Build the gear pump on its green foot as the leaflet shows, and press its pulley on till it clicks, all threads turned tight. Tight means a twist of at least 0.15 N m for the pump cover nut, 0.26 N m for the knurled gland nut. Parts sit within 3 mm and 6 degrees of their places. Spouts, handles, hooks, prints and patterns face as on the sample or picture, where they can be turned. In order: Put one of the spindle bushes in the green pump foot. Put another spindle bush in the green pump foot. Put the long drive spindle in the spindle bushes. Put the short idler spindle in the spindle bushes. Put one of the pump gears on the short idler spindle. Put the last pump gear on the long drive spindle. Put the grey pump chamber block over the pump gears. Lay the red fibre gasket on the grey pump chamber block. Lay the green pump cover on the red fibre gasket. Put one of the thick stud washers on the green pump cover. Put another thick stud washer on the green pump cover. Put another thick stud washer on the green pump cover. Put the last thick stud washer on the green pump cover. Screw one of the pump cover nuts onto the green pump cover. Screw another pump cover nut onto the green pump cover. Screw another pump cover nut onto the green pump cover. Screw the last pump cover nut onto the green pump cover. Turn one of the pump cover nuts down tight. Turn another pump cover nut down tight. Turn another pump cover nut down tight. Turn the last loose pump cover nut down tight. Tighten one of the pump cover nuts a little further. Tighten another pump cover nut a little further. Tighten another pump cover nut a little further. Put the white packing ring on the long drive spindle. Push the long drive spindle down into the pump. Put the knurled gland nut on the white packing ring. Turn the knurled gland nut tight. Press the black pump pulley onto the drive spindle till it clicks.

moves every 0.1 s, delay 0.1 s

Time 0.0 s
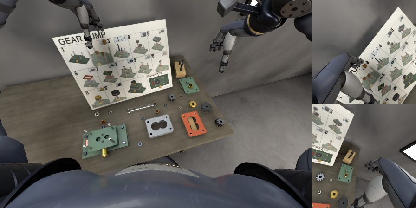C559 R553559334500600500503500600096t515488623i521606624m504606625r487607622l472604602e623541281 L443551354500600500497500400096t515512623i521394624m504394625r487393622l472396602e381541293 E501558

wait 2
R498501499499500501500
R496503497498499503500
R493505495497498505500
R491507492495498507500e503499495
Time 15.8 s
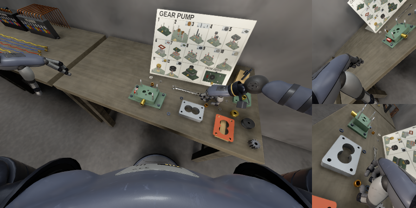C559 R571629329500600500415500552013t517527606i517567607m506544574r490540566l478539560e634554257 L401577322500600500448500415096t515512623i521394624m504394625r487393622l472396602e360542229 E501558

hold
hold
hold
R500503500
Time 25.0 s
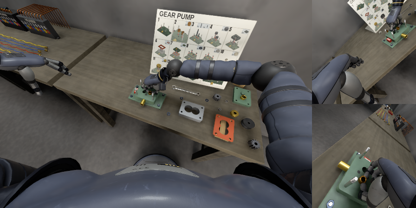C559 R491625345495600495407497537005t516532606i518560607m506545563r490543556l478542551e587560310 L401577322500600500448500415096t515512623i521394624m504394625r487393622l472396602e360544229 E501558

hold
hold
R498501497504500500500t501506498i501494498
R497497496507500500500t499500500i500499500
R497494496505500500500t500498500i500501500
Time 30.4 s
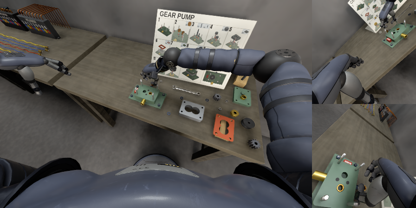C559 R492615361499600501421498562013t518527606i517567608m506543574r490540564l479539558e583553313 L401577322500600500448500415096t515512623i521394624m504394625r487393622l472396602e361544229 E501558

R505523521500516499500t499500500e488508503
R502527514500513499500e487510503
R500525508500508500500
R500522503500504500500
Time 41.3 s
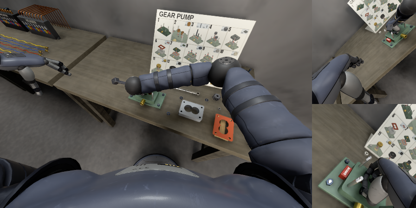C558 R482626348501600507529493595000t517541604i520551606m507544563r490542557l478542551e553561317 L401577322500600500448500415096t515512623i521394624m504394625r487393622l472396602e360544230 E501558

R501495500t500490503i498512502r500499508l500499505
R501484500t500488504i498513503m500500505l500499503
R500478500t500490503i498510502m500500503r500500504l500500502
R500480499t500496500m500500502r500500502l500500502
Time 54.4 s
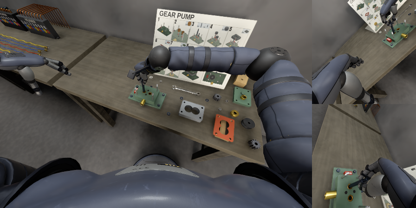C559 R482603346499600503439497579002t515538624i524557625m506554625r490543556l478542551e578552314 L401577322500600500448500415096t515512623i521394624m504394625r487393622l472396602e360543229 E501558

hold
hold
hold
R500500500500500499500e498494501
R500501500e498496501 Le500499501
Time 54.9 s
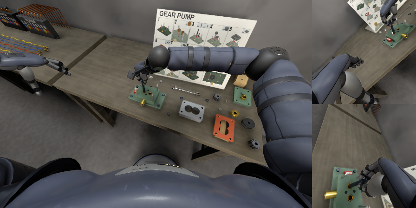C559 R482603346500600503439497579002t515538624i524557625m506554625r490543556l478542551e578551314 L401577322500600500448500415096t515512623i521394624m504394625r487393622l472396602e360544229 E501558

R500502500
R500503500
R501504500
R500505500
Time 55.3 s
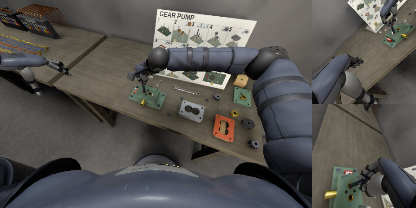C559 R482604346501600503439498579002t515538624i524557625m506554625r490543556l478542551e578552314 L401577322500600500448500415096t515512623i521394624m504394625r487393622l472396602e360543229 E501558

R500507500
R500506500
R501503500
hold
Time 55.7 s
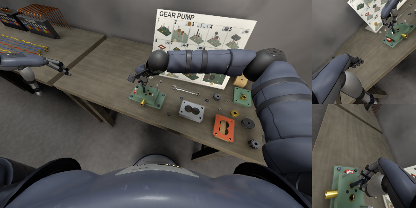C559 R482607346501600503439498579002t515538624i524557625m506554625r490543556l478542551e578553314 L401577322500600500448500415096t515512623i521394624m504394625r487393622l472396602e360543229 E501558

R500500499
hold
hold
R500501500t500507497i499494498m500498499
Rt500503499i500498499m500499499
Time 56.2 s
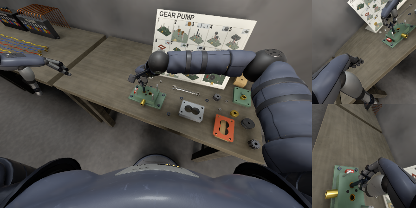C559 R482607346501600503439498579003t515538624i524557625m506554625r490543556l478542551e578553314 L401577322500600500448500415096t515512623i521394624m504394625r487393622l472396602e360543229 E501558

Rt500499500i500501500m500501500
Rt500498500i500502500m500502500
Rt500497500i499503500m500503500
Rt500496500i499504500m500505500
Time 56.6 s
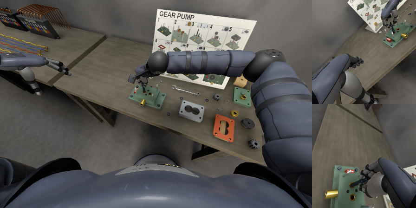C559 R482607346501600503439498579007t515536624i524559626m506555625r490543556l478542551e578553314 L401577322500600500448500415096t515512623i521394624m504394625r487393622l472396602e360543229 E501558

Rt500494500i500506500m500509500r500498503l501498502
Ri500503500m500507500l500498505
R501499500r500498506l501498505
R501497500l500499502
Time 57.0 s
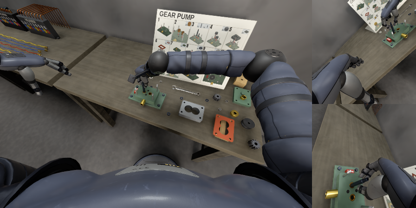C559 R483607346501600503439498579019t515530624i523564625m506564625r490541560l478539555e578553314 L401577322500600500448500415096t515512623i521394624m504394625r487393622l472396602e360543229 E501558

R500494500l500500502
R500490500r500500502l500500502
R500484499r500500502
R500479500r500500502l501500502
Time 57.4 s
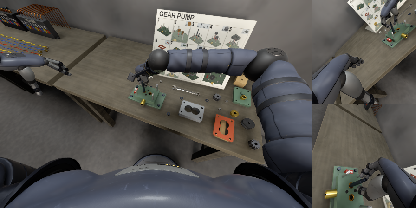C559 R483604346501600503439498579020t515529624i523564625m506564625r490541563l478539557e578551314 L401577322500600500448500415096t515512623i521394624m504394625r487393622l472396602e360543229 E501558

R500480500r500500502
R500484500r500500502
R500491500l500500501
R500497500
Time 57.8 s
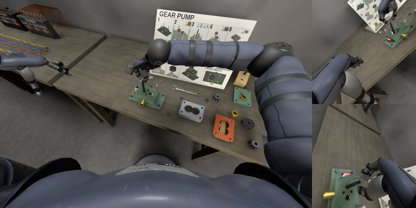C559 R482596346501600504439498579020t515529624i523564625m506564625r490540566l479539559e578548314 L401577322500600500448500415096t515512623i521394624m504394625r487393622l472396602e360543229 E501558

hold
hold
hold
R510497500500503500500e507495498
R522494501500505500500e517493494 Le500500501
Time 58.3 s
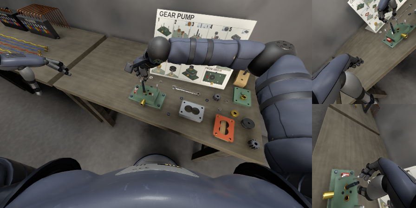C559 R483596346501600503439498579020t515529624i523564625m506564625r490541566l479539560e579547314 L401577322500600500448500415096t515512623i521394624m504394625r487393622l472396602e360543229 E501558

R535494503500506500500e528495490
R545496504500505500500e537498485
R550496505500505500500e541498481
R552498505499505500500e543501477
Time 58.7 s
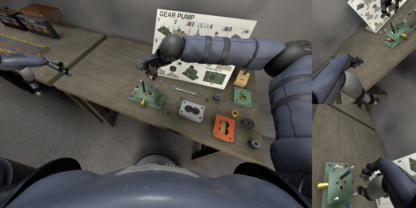C559 R499594348501600504446497584020t515529624i523564625m506564625r490541566l479539560e594546307 L401577322500600500448500415096t515512623i521394624m504394625r487393622l472396602e360543229 E501558

R553499505499504500500e541500474
R553500504500503500500e539500472 Le500503500
R552499504500503500500
R553500505499504500500
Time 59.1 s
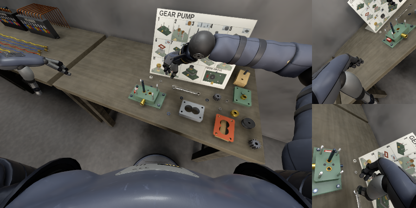C559 R525593350500600503451498587020t515529624i523564625m506564625r490541566l479539560e611546295 L401577322500600500448500415096t515512623i521394624m504394625r487393622l472396602e360543229 E501558

R553501505499504500500
R553501505500503500500
R552500505500503500500e524498467
R552500505499503500500
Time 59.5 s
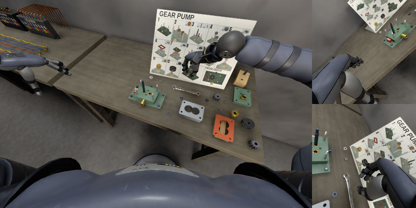C559 R547593352500600502456498590020t515529624i523564625m506564625r490541566l479539560e623546281 L401577322500600500448500415096t515512623i521394624m504394625r487393622l472396602e360543229 E501558

R552500505500503500500
R553501505500504500500
R553502505499504499500
R553502506499504500500
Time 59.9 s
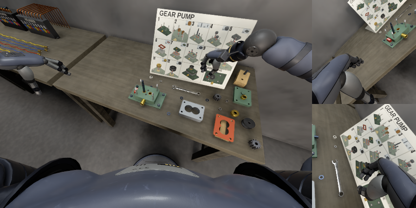C559 R568593353500600502460498592020t515529624i523564625m506564625r490541566l479539560e630547268 L401576322500600500448500415096t515512623i521394624m504394625r487393622l472396602e360543229 E501558

R552502506500504500500
R552503506500504500500e508499481
R552503506500504500500e505499486
R553503507500504500500e504500490
